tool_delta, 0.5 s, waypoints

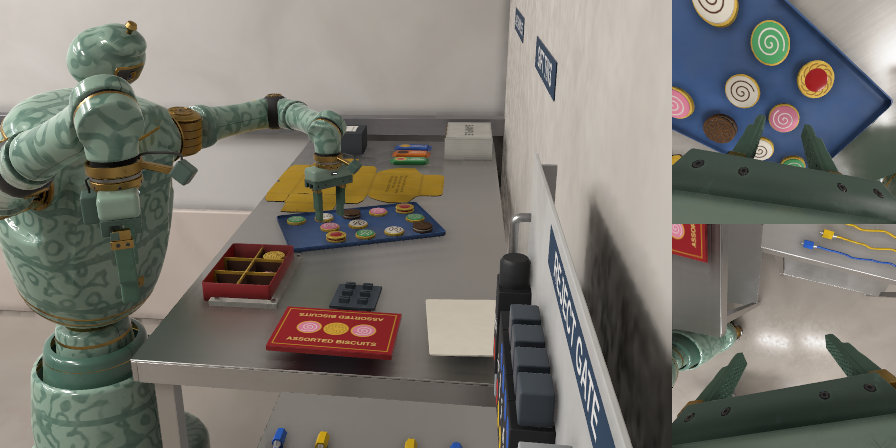R -277 383 862, 0 100 1, 26 1 -96, 110. L -33 605 1691, 0 100 -1, -82 -1 -57, 51. Base. Camera 651, -1 35 94, 100 3 0

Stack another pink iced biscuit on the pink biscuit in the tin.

R500500501499500500500 L498500526500500500503 B500500500
